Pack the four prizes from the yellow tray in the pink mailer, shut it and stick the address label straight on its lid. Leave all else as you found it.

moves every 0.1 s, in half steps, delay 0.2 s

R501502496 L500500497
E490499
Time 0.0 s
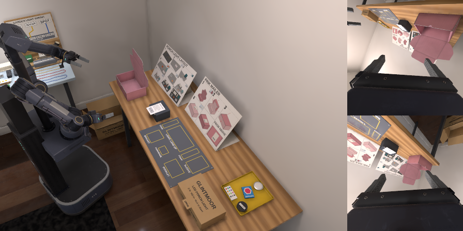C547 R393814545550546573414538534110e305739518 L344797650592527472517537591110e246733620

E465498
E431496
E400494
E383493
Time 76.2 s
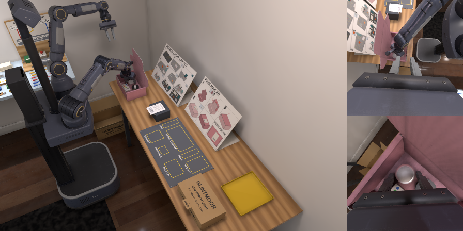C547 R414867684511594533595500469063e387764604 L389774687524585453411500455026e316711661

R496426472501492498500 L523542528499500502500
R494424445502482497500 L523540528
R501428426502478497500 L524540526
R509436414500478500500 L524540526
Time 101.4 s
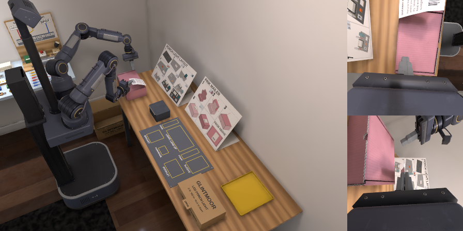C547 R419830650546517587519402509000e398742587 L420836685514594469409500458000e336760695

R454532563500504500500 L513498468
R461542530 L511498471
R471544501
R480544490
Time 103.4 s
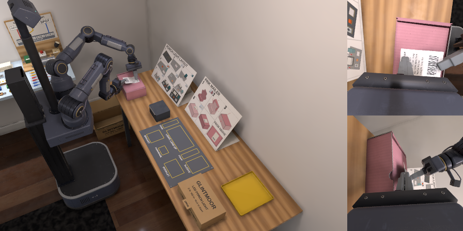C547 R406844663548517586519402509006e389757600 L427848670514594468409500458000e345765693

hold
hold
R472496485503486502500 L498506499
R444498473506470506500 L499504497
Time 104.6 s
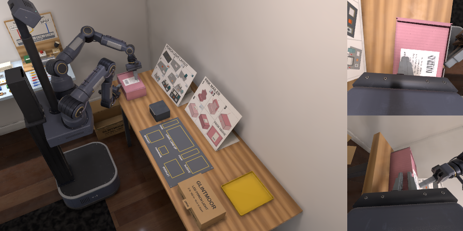C547 R396855658524517596523403511012e393767602 L424848668515594469409500458000e343763693

L455504477501502503500
L455504477
L457504478
L459504479
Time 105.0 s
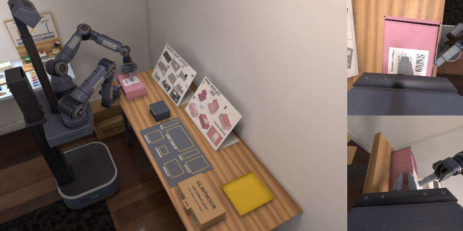C547 R396855658524517596523403511012e393767602 L416848664514594469409500458000e337760695

L459504479
L462504479
L473504486
hold
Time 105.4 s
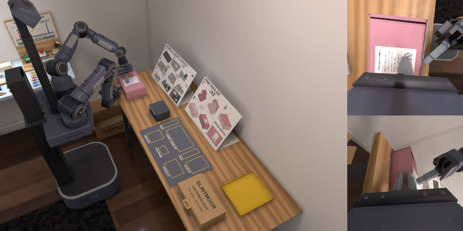C547 R396855658524517596523403511012e393767602 L408849661514594469409500458000e332756695

L494502494
hold
hold
R493488470498494511540 L497464505500500500540
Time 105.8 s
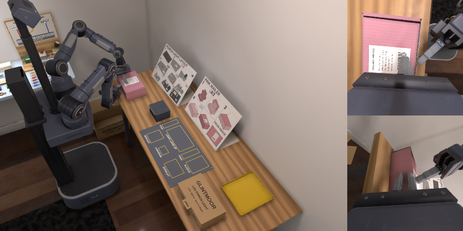C547 R396855658524517596523403511012e393767602 L407849660514594469409500458000e331756696

R486474442495488523540e531458470 L492428516500500500540
R493458428492490528540e537436455 L486418538500500500540
R508452430489494529540e537422443 L478432559500500500540
R518448433488498528540 L474442573500500500540
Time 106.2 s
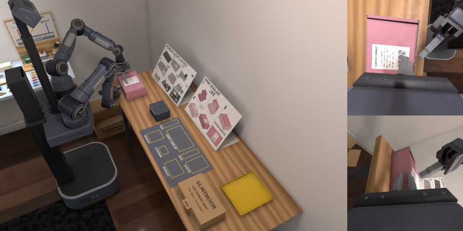C547 R394851650517521596532407515012e398760596 L406839663514594469409500458000e326750695

R520444433488500528535 L473444575500500500540e458498507
R523444429487500529500 L473444575500500500538
R519448434488498528500 L474448569
R513468456492498516500 L484466542
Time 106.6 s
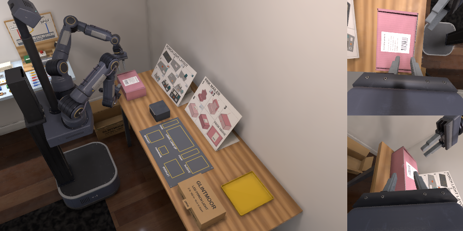C547 R398840637511532594550417523052e403741581 L400827678514594469409500458043e316746695

R503490483497500505500 L493488512
R499500497
L499500497500500500500
hold
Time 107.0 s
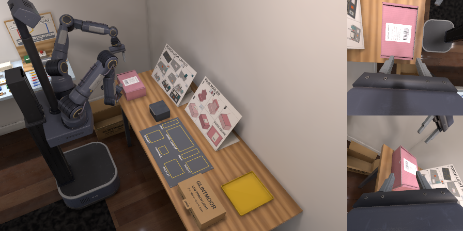C547 R401834630507538592559424527060e403734573 L397821686514594469409500458060e313745695

hold
hold
hold
hold
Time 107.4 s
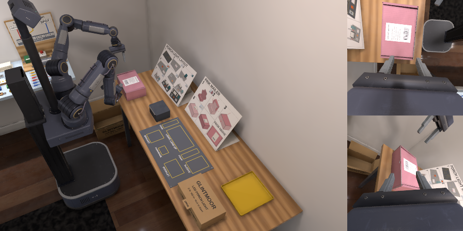C547 R401834630507538592558423527060e403734573 L398821686514594469409499458060e313745695

hold
hold
hold
hold
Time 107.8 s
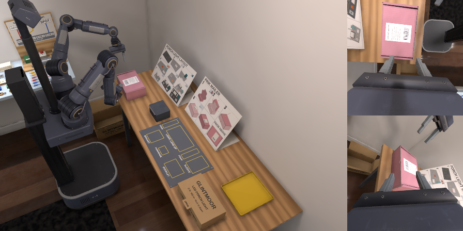C547 R401834630507538592558423527060e403734573 L398821686514594469409499458060e313745695

done
